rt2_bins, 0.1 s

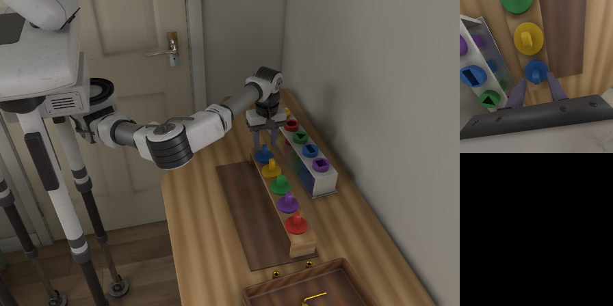R 721 -92 123, 0 -1 -100, -100 -2 0, 43. Camera 378 -1072 943, 18 75 -64, 97 -24 -1

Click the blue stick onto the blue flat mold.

0 128 128 120 128 128 128 171
